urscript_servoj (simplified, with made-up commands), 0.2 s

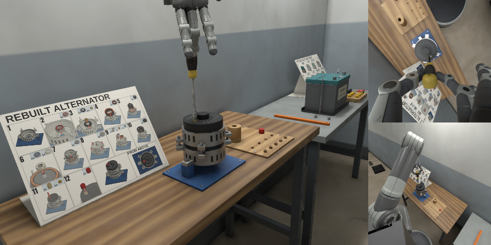R joints 59 43 42 89 -51 71 -108, 577 -310 378, 0 0 -100, 20 98 0, 25, tips 0 -25 175, 30 112 166, 0 23 177, -30 110 168. Torso joints 984. Base. Camera 900 428 433, -34 -88 -31, -92 38 -7
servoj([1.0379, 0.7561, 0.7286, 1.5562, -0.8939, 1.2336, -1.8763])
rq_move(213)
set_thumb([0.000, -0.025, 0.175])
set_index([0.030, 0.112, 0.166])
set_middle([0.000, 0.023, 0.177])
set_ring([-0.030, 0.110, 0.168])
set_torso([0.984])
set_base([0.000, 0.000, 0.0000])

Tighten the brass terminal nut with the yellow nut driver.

servoj([0.9869, 0.7269, 0.6466, 1.5553, -0.8156, 1.2073, -1.4684])
rq_move(238)
set_thumb([0.000, 0.006, 0.160])
set_index([0.030, 0.104, 0.171])
set_middle([0.000, -0.023, 0.151])
set_ring([-0.030, 0.103, 0.173])
set_base([0.000, 0.000, -0.0004])
